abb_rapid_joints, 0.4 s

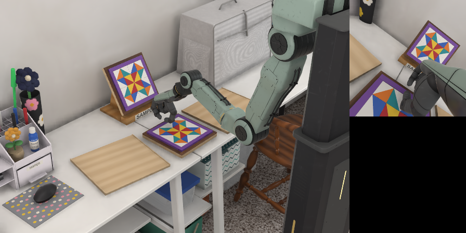R joints 1 13 92 8 -69 -9, 668 34 45, 0 4 -100, 99 15 0, 8, tips 22 36 129, 24 74 130, 8 53 81, -13 50 71. Torso joints 624. Base. Camera -896 1241 1283, 66 -54 -53, -63 -78 1
MoveAbsJ [1.4,13.3,91.8,8.0,-68.7,-9.5], vmax, fine, tool0;
g_MoveTo 7.8;
Set_thumb [22.3,36.5,128.9];
Set_index [23.9,73.7,130.4];
Set_middle [8.4,52.9,81.1];
Set_ring [-13.5,49.6,70.9];
Set_torso [623.8];
Set_base [0.0,0.0,0.0];

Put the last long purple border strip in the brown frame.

MoveAbsJ [1.4,13.3,92.1,8.0,-69.1,-9.4], vmax, fine, tool0;
g_MoveTo 5.7;
Set_thumb [22.5,38.0,128.9];
Set_index [23.9,73.9,130.3];
Set_middle [7.4,52.2,88.7];
Set_ring [-13.5,48.6,79.0];
Set_base [-0.2,0.0,0.0];
